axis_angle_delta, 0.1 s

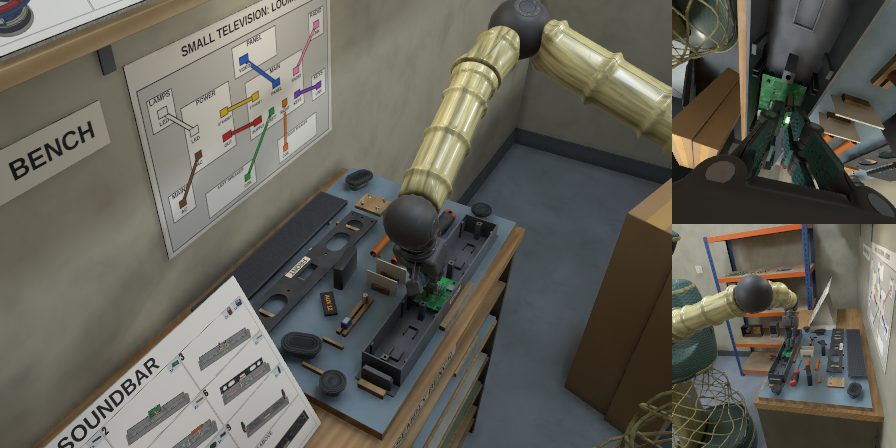R 618 -142 85, -18 -42 -89, 93 -36 -1, 11. Base. Camera 631 727 897, 15 -77 -62, -98 -18 -1

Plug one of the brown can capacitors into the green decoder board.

position: 0.0 -0.1 -0.9; rotation: 0.53 0.85 -0.07 0.1; gripper: 0.7
base: 0.0 0.0 0.0
